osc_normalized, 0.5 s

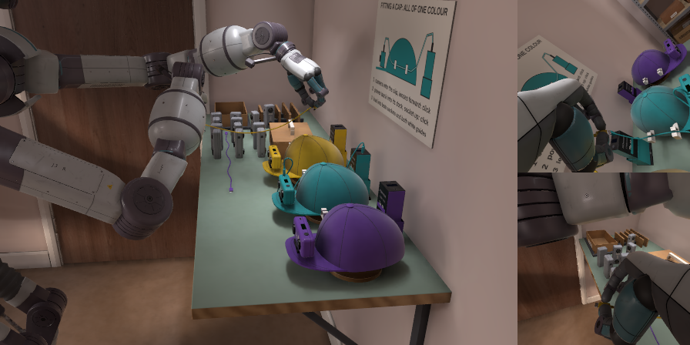R 553 371 162, -38 31 -87, 57 82 5, 0, tips 25 45 133, 28 70 136, 9 56 79. L 948 132 264, 42 -7 -90, -40 88 -25, 0, tips 25 -44 133, 27 -70 136, 9 -56 79. Base. Camera 669 -1065 573, 9 92 -39, 100 -9 0

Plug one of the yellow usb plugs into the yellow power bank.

[0.016, -0.117, 0.039, -0.042, -0.042, 0.473, 0.99, -0.008, -0.020, 0.008, -0.004, 0.014, 0.012, 0.000, 0.000, 0.000, 0.344, 0.530, -0.157, 0.270, -0.411, -0.257, 1.00, 0.000, 0.000, 0.000, 0.000, 0.000, 0.000, 0.000, 0.000, 0.000, 0.000, 0.000, 0.000]
